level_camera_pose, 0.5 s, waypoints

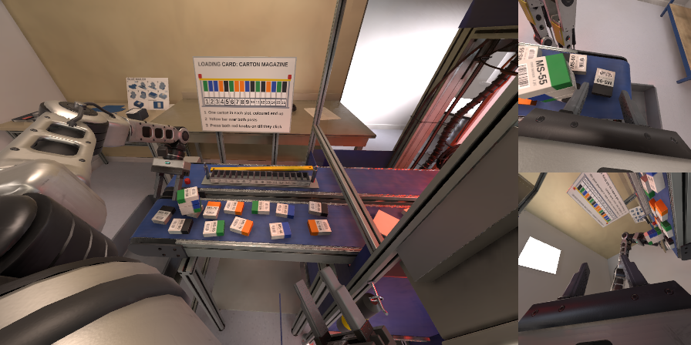R 90 316 111, -41 -26 88, -47 88 4, 57. L -308 413 404, -12 71 -70, -99 0 17, 56. Base. Head 36 38. Camera 1371, 0 61 79, 100 0 0
R522579278459474588453588504057 L423603351488571430401500517056 B500500500 E500500

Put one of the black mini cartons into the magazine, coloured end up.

L422613346488571430401500517056
